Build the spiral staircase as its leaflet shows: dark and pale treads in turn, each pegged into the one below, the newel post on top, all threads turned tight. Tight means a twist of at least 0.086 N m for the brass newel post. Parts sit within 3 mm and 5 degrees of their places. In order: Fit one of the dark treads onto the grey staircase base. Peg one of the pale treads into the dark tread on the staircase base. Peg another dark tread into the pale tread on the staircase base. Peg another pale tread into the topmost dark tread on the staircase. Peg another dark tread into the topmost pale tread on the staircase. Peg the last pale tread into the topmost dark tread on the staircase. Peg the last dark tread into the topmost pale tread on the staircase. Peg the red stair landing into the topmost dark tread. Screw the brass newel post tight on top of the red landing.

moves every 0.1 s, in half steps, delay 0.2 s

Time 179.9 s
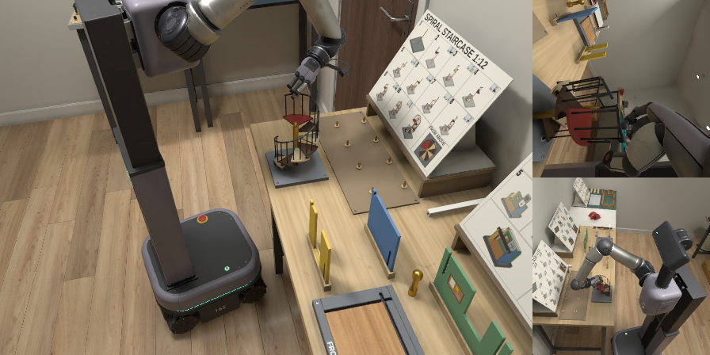C542 R512663513442581487474467409012t515522591i515557592m505537562r491534555e506575516

R498440501
R498440501
R498448501r500499501
R498466501
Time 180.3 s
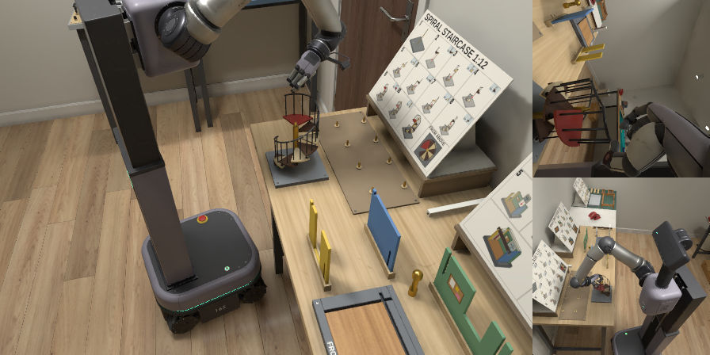C542 R512657513442581487474467409012t515522591i515557592m505536562r491534555e503571514

hold
hold
hold
hold
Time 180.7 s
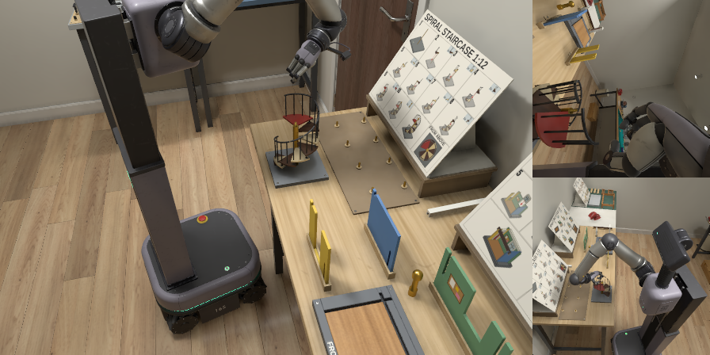C542 R512651513443581487474467409012t515522591i515557592m505536562r491533556e501568513

Rt500499501i499502502m500500501
Rt500494508i499509509m499501512
Rt500482513i501521513m499510529
Rt499473511i503527509m499536539
Rt499476505i505520503m501547529
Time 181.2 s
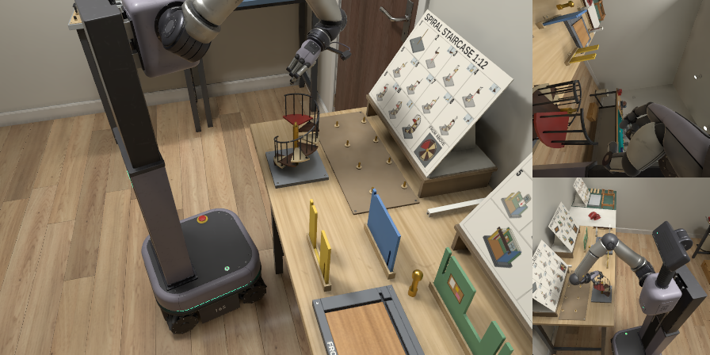C542 R512651513442581487474467409019t515518596i514563599m505536570r491533556e501568513

Rt498486500i505510499m501540512
Rt499494498m501523501
hold
hold
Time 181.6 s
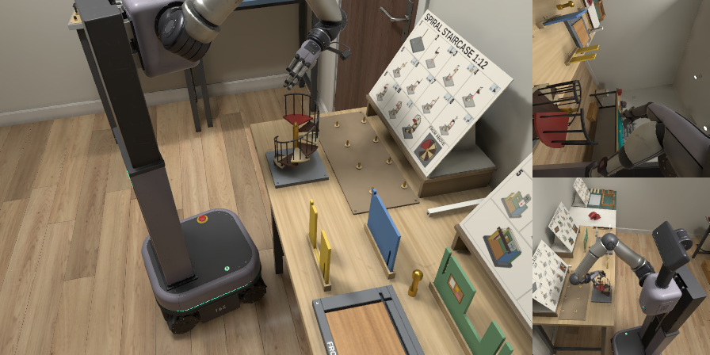C542 R512651513442581487474467409080t513492604i518588605m505580606r491533556e501568513

R498494501t500499500m500501500
R498478501
R498460501
R498444501e475470494
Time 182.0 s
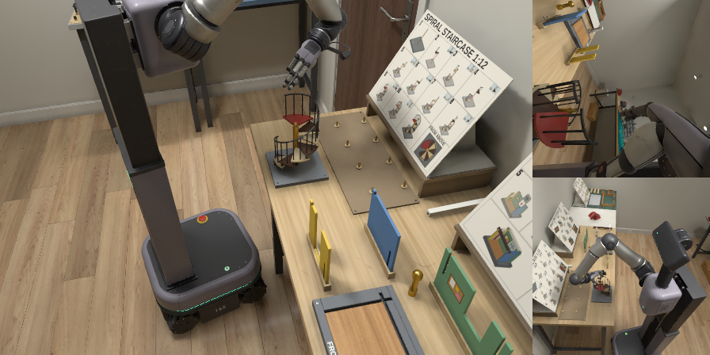C542 R512651513442581487474467409081t513489603i520589604m505590605r491533556e501568513

R498442501e472470496
R498454501
hold
hold
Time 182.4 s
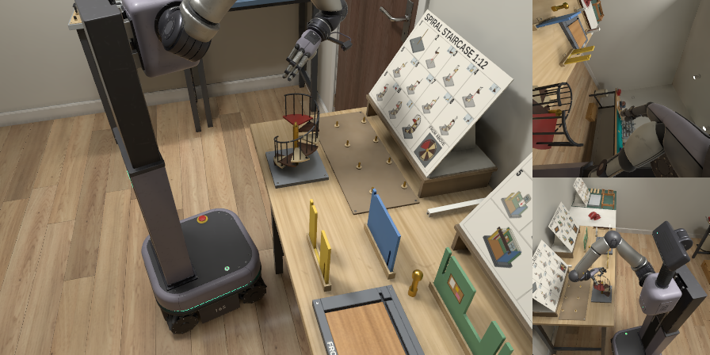C542 R512643513443581487474467409081t513489603i520589604m505590605r491533556e497564512

hold
hold
hold
B497495500
B493486500
